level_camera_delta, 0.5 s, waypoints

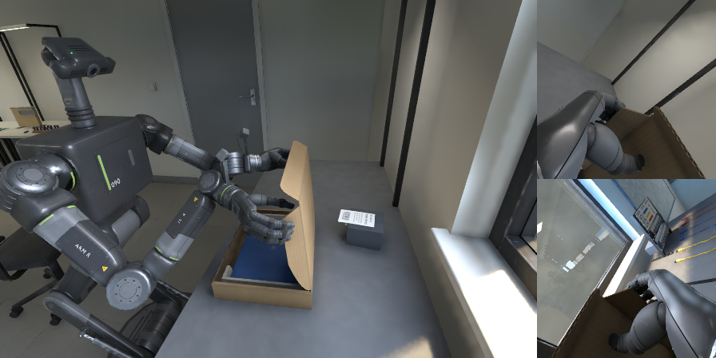R 21 333 478, 98 17 -9, -10 3 -99, 63, tips 15 8 124, 21 86 125, 4 86 125, -13 88 122, -27 87 110. L 79 336 794, 95 17 -27, -27 -3 -96, 62, tips 15 -8 124, 21 -85 125, 4 -85 125, -12 -87 122, -27 -87 110. Base. Camera 611, -3 45 89, 100 7 0

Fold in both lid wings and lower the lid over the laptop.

R457509524508466496502t500497500i499499500m500503500r501496499l499504498 L452508493491534499502t500503500i499501501m500496500r500503499l499493497 B500500500
